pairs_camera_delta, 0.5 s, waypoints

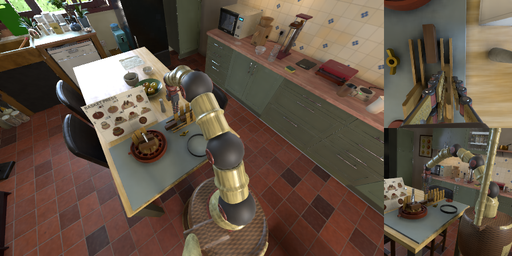R -133 -141 1040, 0 57 82, -59 -67 46, 15. Base. Camera 911, 0 -56 -83

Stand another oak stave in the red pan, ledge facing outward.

position x=+0 y=+0 z=+0 grip=-15 | base forward=+0 left=+0 turn_left=+0.0
